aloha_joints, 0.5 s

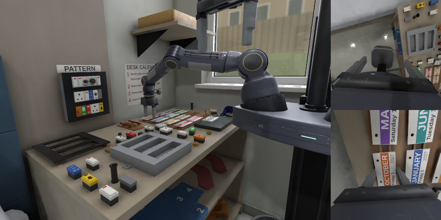R joints 53 65 -59 46 52 68 70, 244 -768 806, 0 0 -100, -32 95 0, 57. L joints -42 36 -5 73 -13 84 41, 445 -35 1147, 0 0 -100, 0 -100 0, 110. Torso joints 552. Base. Camera 777 249 1093, -53 -82 -21, -84 54 -3
[-0.737, 0.629, -0.089, 1.275, -0.224, 1.461, 0.709, 1.00, 0.919, 1.143, -1.036, 0.798, 0.904, 1.181, 1.229, 0.52, 0.552, 0.000, 0.000, 0.000]

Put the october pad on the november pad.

[-0.737, 0.629, -0.089, 1.276, -0.224, 1.460, 0.709, 1.00, 0.752, 0.931, -1.117, 1.179, 0.872, 1.131, 1.057, 0.47, 0.552, 0.000, 0.000, 0.000]
